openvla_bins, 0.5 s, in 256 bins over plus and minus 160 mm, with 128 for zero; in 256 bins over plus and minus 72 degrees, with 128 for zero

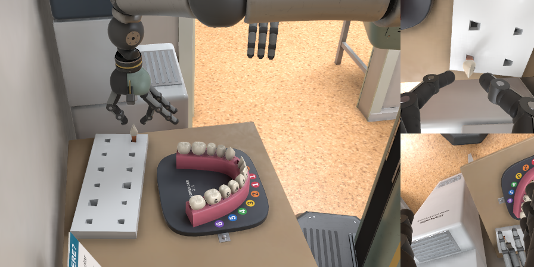R 146 -229 1111, -1 78 63, -12 63 -77, 126, tips 0 -75 145, 23 74 147, 0 74 147, -23 74 147. L -162 -36 1145, -2 77 63, -100 2 -5, 28, tips 0 24 144, 23 -100 131, 0 -22 146, -23 -98 134. Camera 790, 2 -78 -63

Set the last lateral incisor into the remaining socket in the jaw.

128 128 128 128 128 128 255 128 128 128 128 128 128 128 128 128 128 128 128 126 140 138 128 134 133 58 128 128 128 128 128 128 128 128 128 128 128 128
